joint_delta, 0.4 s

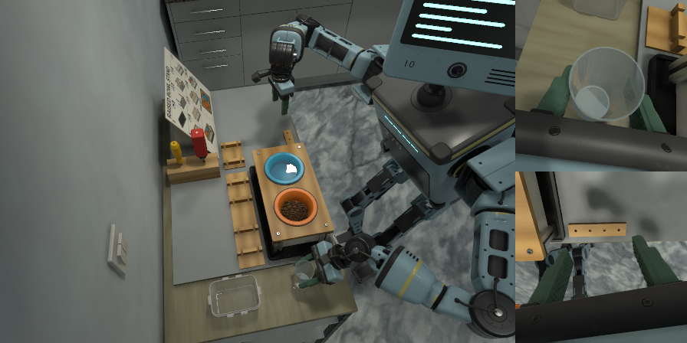R joints 130 67 -82 118 -75 106 -126, 412 -330 1054, -1 0 -100, 0 -100 0, 68. L joints 100 54 -89 117 31 -58 68, 584 210 886, 72 -16 -67, -21 -98 0, 55. Torso joints 403. Base. Camera 810 461 1858, -21 -55 -81, -92 38 -2

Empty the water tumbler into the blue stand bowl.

L499500500501499500501527 B500500500
